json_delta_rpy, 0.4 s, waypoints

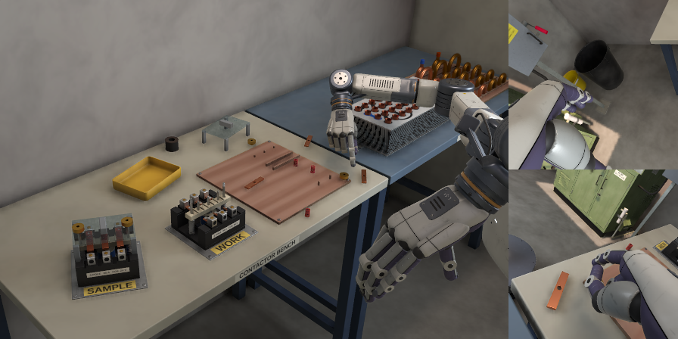R 285 -562 38, -14 25 -96, 39 90 18, 0, tips 33 78 95, 29 110 121, 5 40 64, -10 37 59, -22 37 54. L 527 337 390, 0 0 -100, -100 0 0, 96, tips 15 12 123, 21 -106 124, 4 -106 125, -13 -107 122, -28 -104 102. Base. Camera 836 895 904, -16 -84 -51, -99 17 3

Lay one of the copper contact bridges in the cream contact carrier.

{"right": {"position": {"x": -30.6, "y": -21.5, "z": -13.1}, "rotation": {"roll": 2.7, "pitch": -1.3, "yaw": 10.8}, "thumb": {"thumb_x": 0.0, "thumb_y": -0.1, "thumb_z": 0.1}, "index": {"index_x": -0.1, "index_y": 0.7, "index_z": -0.1}, "middle": {"middle_x": 0.0, "middle_y": 0.0, "middle_z": -0.1}, "ring": {"ring_x": 0.0, "ring_y": 0.1, "ring_z": -0.1}, "little": {"little_x": 0.2, "little_y": 0.0, "little_z": -0.1}}, "left": {"position": {"x": 0.1, "y": 0.1, "z": 0.1}}}
